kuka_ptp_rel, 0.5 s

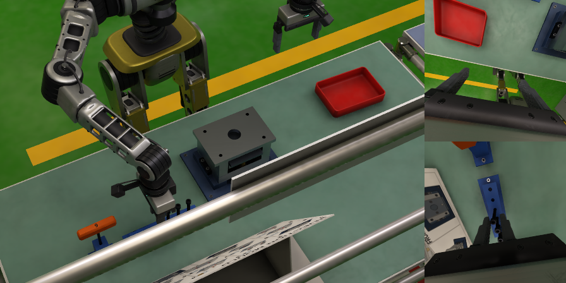R joints 100 41 -111 61 -76 81 114, 563 -332 1015, 0 0 -100, -100 10 0, 22. L joints 125 56 -108 117 -68 91 -128, 370 221 1134, 0 0 -100, -11 -99 0, 110. Torso joints 476. Base. Camera 1295 -699 2374, -49 35 -80, 56 83 2

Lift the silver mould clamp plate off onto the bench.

R: PTP_REL {A1 4.23, A2 0.06, A3 1.85, A4 0.23, A5 0.35, A6 5.42, A7 -9.90}
